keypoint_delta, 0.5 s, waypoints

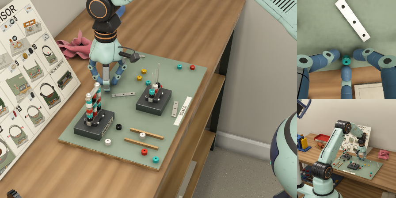R -89 788 1064, 1 100 0, -85 1 -53, 26, tips 0 -21 147, 18 10 147, -18 10 146. Base. Camera 815, 2 62 78, 100 -4 0

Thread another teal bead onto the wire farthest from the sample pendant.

R500501500491500494509500506t500506500i495497500m504498500 B500500500
